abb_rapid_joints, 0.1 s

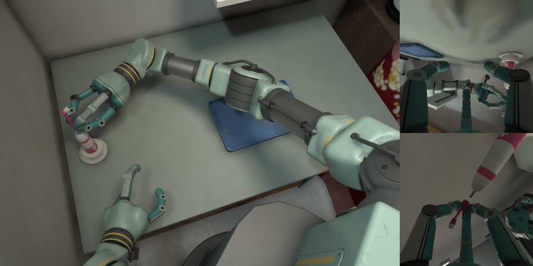R joints 53 28 -47 48 -64 90 -33, 618 -109 992, 9 100 -1, -100 9 0, 4, tips 0 -18 146, 3 4 145, -6 4 146. L joints 18 7 -31 123 70 -96 -38, 430 -73 928, 33 -76 -56, 55 64 -54, 74, tips 0 45 146, 39 -23 147, -39 -22 147. Torso joints 407. Camera 238 26 1616, 19 -38 -91, -86 -52 4
T_ROB_R: MoveAbsJ [52.8,27.5,-46.9,47.6,-64.4,89.9,-33.2], vmax, fine, tool0;
T_ROB_R: g_MoveTo 4.1;
T_ROB_R: Set_thumb [0.0,-18.5,145.7];
T_ROB_R: Set_index [3.3,3.7,145.3];
T_ROB_R: Set_middle [-5.7,3.6,145.8];
T_ROB_L: MoveAbsJ [17.7,7.4,-30.5,123.1,69.7,-96.0,-38.0], vmax, fine, tool0;
T_ROB_L: g_MoveTo 74.1;
T_ROB_L: Set_thumb [0.0,45.2,146.5];
T_ROB_L: Set_index [39.0,-22.7,146.7];
T_ROB_L: Set_middle [-38.9,-22.2,146.6];
Set_torso [407.1];

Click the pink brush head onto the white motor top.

T_ROB_R: MoveAbsJ [52.5,27.3,-46.5,47.2,-64.0,89.7,-33.5], vmax, fine, tool0;
T_ROB_R: g_MoveTo 51.1;
T_ROB_R: Set_thumb [0.0,19.4,117.8];
T_ROB_R: Set_index [-36.1,-21.3,94.1];
T_ROB_R: Set_middle [34.9,-20.2,94.6];
T_ROB_L: g_MoveTo 74.6;
T_ROB_L: Set_thumb [0.0,45.0,146.5];
T_ROB_L: Set_index [38.8,-22.9,146.7];
T_ROB_L: Set_middle [-38.7,-22.0,146.2];
